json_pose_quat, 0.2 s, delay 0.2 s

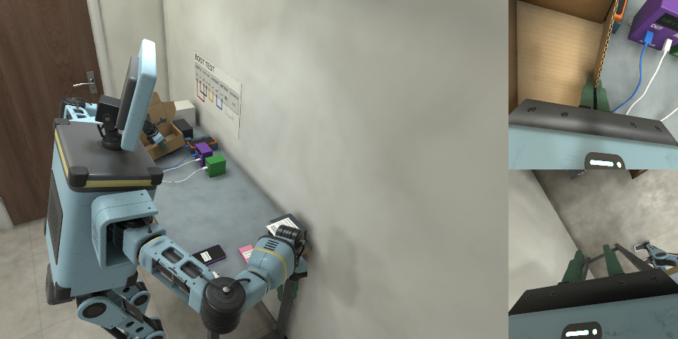R 421 -501 966, -7 -26 -96, -96 27 0, 36. L 400 559 928, 47 4 -88, 7 -100 0, 3. Base. Camera -75 -969 1907, 47 67 -57, 85 -52 7
{"right": {"position": [0.421, -0.501, 0.966], "rotation": [0.107, 0.599, -0.789, 0.082], "gripper": 0.036}, "left": {"position": [0.400, 0.559, 0.928], "rotation": [0.011, -0.969, -0.036, -0.245], "gripper": 0.003}, "base": [0.000, 0.000, 0.000]}

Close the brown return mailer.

{"left": {"position": [0.399, 0.559, 0.920], "rotation": [0.011, -0.968, -0.038, -0.246], "gripper": 0.000}}
